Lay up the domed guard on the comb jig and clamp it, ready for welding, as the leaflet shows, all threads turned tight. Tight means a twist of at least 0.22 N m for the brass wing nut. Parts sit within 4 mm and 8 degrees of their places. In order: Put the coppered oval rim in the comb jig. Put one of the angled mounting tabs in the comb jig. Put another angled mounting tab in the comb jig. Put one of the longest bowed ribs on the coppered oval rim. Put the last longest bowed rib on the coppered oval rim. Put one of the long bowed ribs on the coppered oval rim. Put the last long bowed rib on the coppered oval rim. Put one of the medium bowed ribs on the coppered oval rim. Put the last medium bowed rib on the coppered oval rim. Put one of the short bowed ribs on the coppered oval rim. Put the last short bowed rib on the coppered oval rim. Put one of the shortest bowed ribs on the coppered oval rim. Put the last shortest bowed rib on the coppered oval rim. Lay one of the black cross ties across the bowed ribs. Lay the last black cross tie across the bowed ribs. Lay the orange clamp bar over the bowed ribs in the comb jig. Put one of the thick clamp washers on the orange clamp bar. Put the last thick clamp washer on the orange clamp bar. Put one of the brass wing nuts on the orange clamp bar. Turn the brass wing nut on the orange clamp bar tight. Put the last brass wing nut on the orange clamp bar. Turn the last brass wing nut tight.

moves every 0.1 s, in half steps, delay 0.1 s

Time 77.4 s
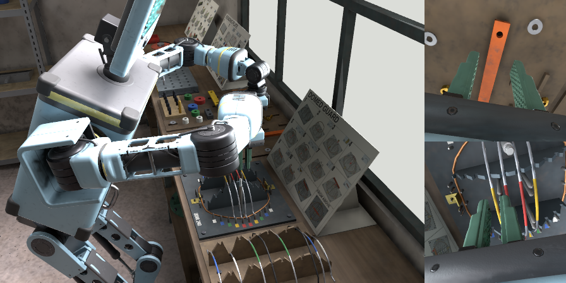C531 R519682517500600500403500474013e499618443 L536697615500600500476500597040e469635651

R505488393e471492405
R507492392e466496408
R506500390e462506410
R504502391e458508414
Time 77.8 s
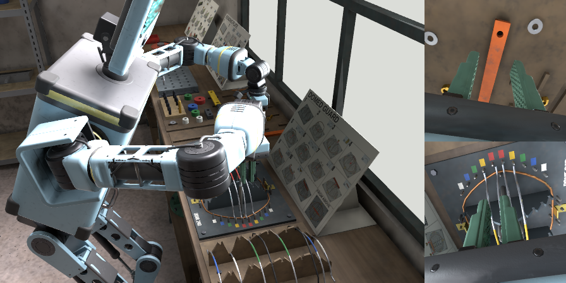C531 R520679494500600500403500474013e493616422 L537697615500600500476500597040e469634651

R504502391e454508420
R507500392e450506426
R507508392e447510429
R507514396e445510435
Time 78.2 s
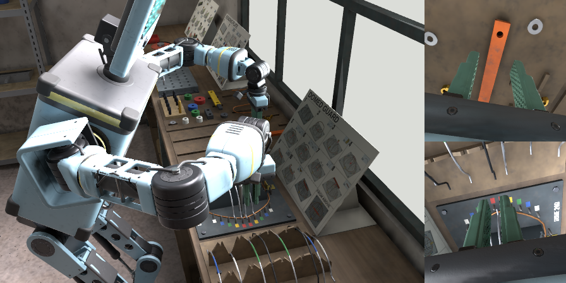C531 R521679470500600500403500474013e483618403 L536697615500600500476500597040e469635651

R506524399
R505532417
R503540448
R502544475
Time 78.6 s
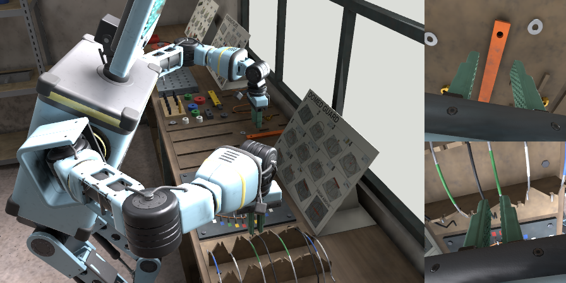C531 R523684449500600500403500474013e472621391 L536697615500600500476500597040e469635651

R500542491
R499540498
R500540500
R501532502
